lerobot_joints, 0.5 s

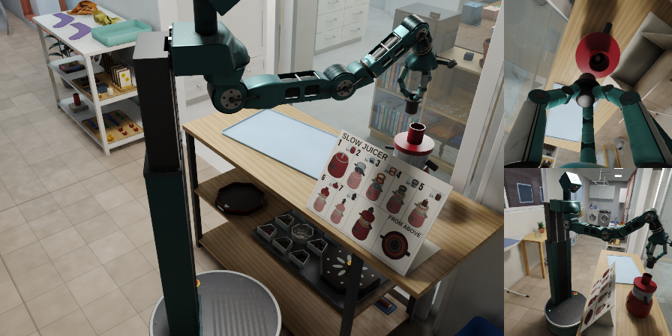R joints -7 82 49 14 -93 164, 702 103 382, 0 1 -100, -88 -48 0, 23, tips 0 -22 152, 14 8 152, -18 10 152. Torso joints 604. Base. Camera -2 -1242 1060, 10 82 -56, 99 -12 0
{"j1.pos": -6.9, "j2.pos": 82.3, "j3.pos": 48.5, "j4.pos": 14.0, "j5.pos": -92.8, "j6.pos": 163.9, "grip.pos": 16, "thumb_x.pos": 0.0, "thumb_y.pos": -22.4, "thumb_z.pos": 152.1, "index_x.pos": 14.1, "index_y.pos": 8.1, "index_z.pos": 151.8, "middle_x.pos": -18.2, "middle_y.pos": 10.5, "middle_z.pos": 152.1, "t1.pos": 604.0, "forward.pos": 0.0, "left.pos": 0.0, "turn_left.pos": 0.0}

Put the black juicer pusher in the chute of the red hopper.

{"j1.pos": -2.8, "j2.pos": 80.6, "j3.pos": 47.9, "j4.pos": 14.3, "j5.pos": -90.8, "j6.pos": 162.3, "grip.pos": 5, "thumb_x.pos": 0.0, "thumb_y.pos": -15.2, "thumb_z.pos": 149.8, "index_x.pos": 5.9, "index_y.pos": 2.0, "index_z.pos": 147.9, "middle_x.pos": -9.8, "middle_y.pos": 5.3, "middle_z.pos": 148.6, "t1.pos": 604.0, "forward.pos": 0.0, "left.pos": 0.0, "turn_left.pos": 0.0}
